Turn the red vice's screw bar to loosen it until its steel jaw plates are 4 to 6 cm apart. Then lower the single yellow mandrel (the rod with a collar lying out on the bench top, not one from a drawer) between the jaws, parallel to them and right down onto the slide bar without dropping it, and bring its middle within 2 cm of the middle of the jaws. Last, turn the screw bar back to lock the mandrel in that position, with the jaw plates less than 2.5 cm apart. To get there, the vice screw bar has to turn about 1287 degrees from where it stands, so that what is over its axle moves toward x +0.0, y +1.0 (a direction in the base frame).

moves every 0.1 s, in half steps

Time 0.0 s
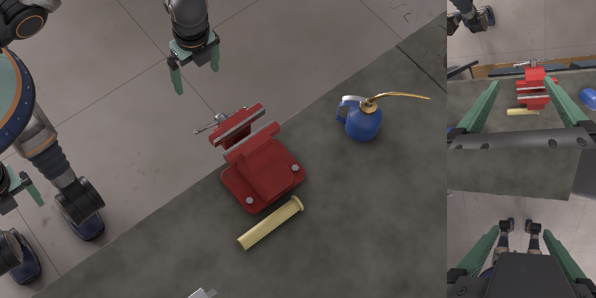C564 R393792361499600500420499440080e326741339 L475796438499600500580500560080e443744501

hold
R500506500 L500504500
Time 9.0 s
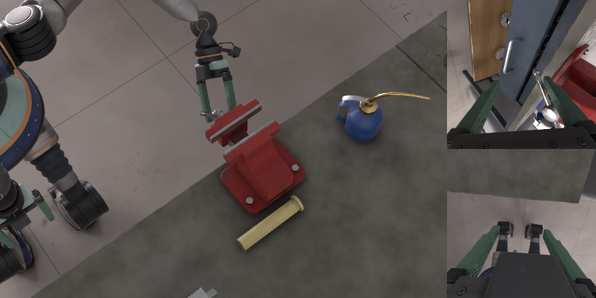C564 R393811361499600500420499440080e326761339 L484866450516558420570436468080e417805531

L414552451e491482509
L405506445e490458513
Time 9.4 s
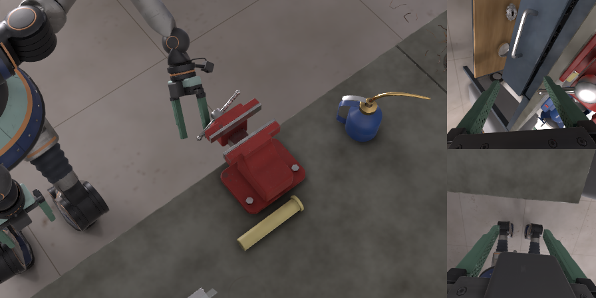C564 R393812361499600500420499440080e326761340 L469867440518560422572438469080e414799533

L463408478
L484432487
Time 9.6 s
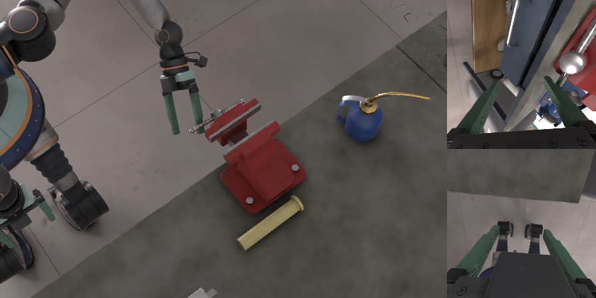C564 R393811361499600500420499440080e326761340 L465856438517560422572438468080e412793535

L493470491
hold
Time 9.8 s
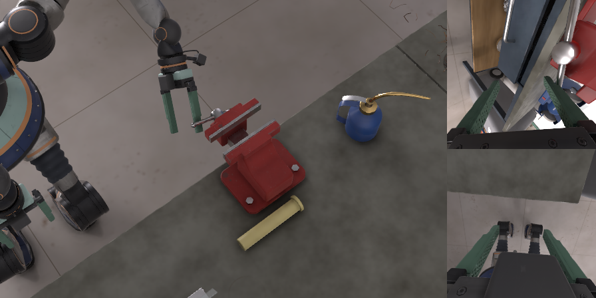C564 R393811361499600500420499440080e326761340 L465854437516560422571438467080e412791535

hold
hold
hold
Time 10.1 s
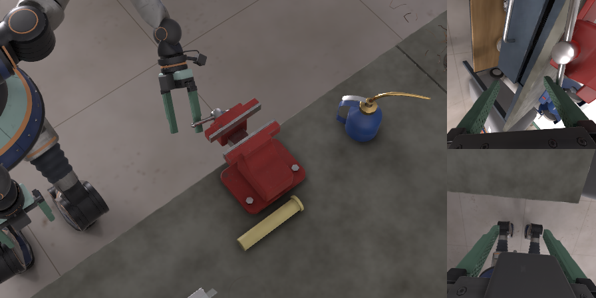C564 R393811361499600500420499440080e326761340 L465854437516560422571438467080e412791535

L514458512
L532422527
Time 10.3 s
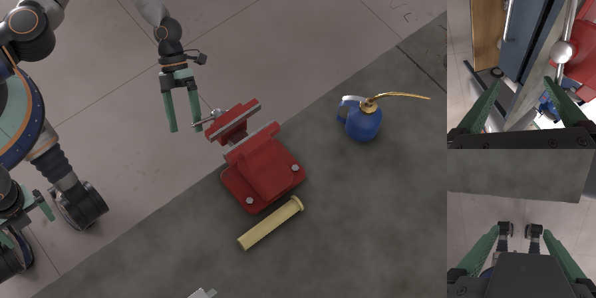C564 R393812361499600500420499440080e326761340 L465852438514561422571439466078e411791535

L562424546499498496500
L584454559
